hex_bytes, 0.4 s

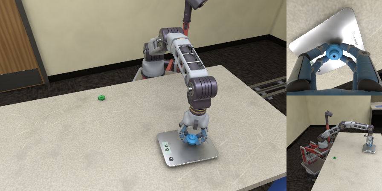R 198 658 554, 1 100 -1, 97 -1 -25, 28, tips 19 -22 146, 18 22 146, -18 23 146, -18 -23 146. Base. Camera 708, 0 62 78, 100 0 0

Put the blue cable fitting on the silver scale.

7CA7EF8AE800800800E53800800800800800800800800800800800800800800800
